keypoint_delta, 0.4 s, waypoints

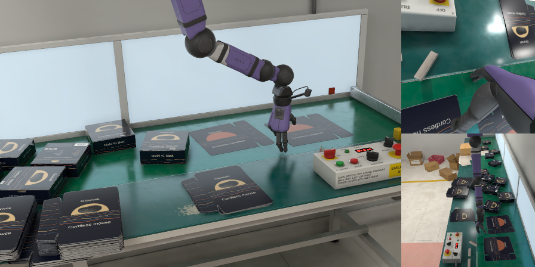R 287 770 1785, 31 80 51, -41 60 -68, 93, tips 15 -9 122, 23 110 116, 6 110 121, -9 31 75, -18 31 68. Base. Camera 822, -2 39 92, 100 5 0

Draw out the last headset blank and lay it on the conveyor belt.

R487432478499499501500500501t500498500i501494503m500496502r500501503l501501503 B500500500
